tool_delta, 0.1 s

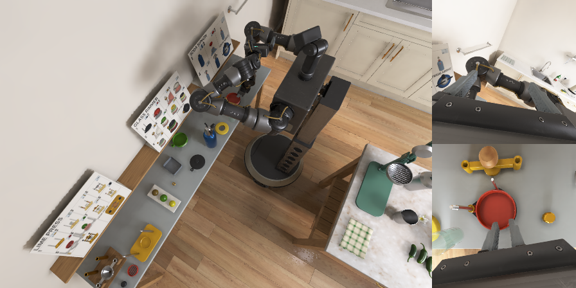R 72 1366 962, -31 94 12, 37 1 93, 22. L 177 859 935, 35 18 92, 93 -20 -31, 110. Base. Camera 2250, -6 92 38, 100 7 0

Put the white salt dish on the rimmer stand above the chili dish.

R487529490488495534500 L500500500 B500500500
